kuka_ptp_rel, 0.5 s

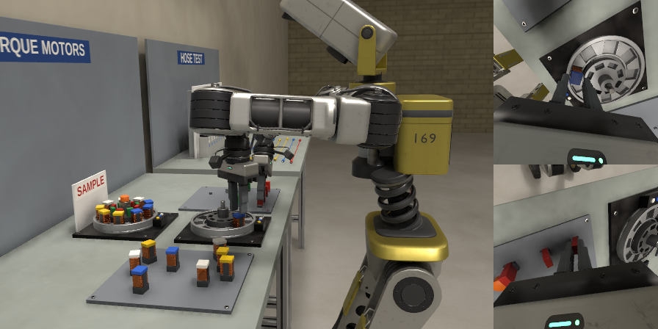R joints 85 77 -106 120 -82 57 -145, 346 -247 30, 2 40 -92, -2 92 40, 9. L joints 95 16 -103 107 -88 78 -39, 360 7 74, 0 0 -100, 78 -63 0, 27. Torso joints 436. Base. Camera 116 1102 422, 19 -96 -21, -98 -19 -2

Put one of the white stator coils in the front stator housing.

R: PTP_REL {A1 2.70, A2 1.42, A3 2.75, A4 1.92, A5 2.26, A6 4.42, A7 1.29}
R: GRIP(0.0)
L: PTP_REL {A1 1.42, A2 5.26, A3 0.36, A4 3.74, A5 0.71, A6 0.78, A7 3.41}
L: GRIP(32.6)
